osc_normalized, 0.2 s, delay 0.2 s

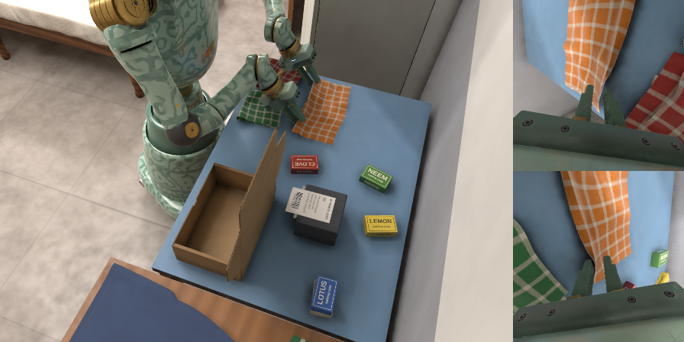R 453 -56 32, 63 0 -78, 78 0 63, 18. L 452 119 31, 63 -1 -78, -78 1 -63, 18. Base. Camera 638 -946 1063, -19 53 -83, 94 34 0

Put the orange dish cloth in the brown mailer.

[-0.046, 0.007, 0.059, 0.010, 0.021, -0.026, 0.67, -0.063, 0.018, 0.061, -0.007, 0.014, 0.013, 0.67, 0.000, 0.000, 0.000]
